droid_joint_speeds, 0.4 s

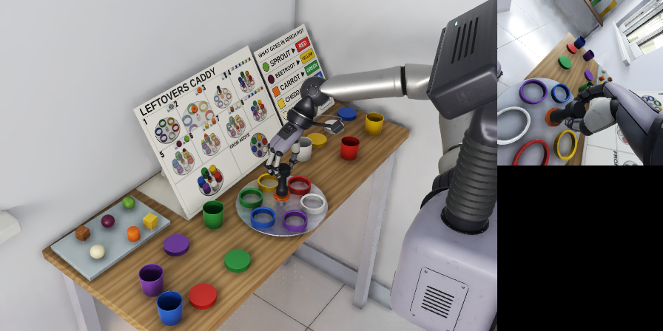R joints 129 65 40 94 -43 -54 -63, 490 -247 117, 0 -2 -100, 38 93 -2, 30, tips 12 19 104, 20 61 105, 6 63 105, -9 34 53. Torso joints 744. Base. Camera -5 694 950, 42 -67 -61, -85 -53 0

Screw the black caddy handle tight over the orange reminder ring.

[0.83, -0.31, -0.99, 0.62, -1.27, 0.85, 2.58, 0.81, 0.002, 0.020, -0.012, 0.000, -0.011, -0.003, -0.002, -0.008, -0.003, 0.000, 0.000, -0.006, 0.000, 0.000, 0.000, 0.000]
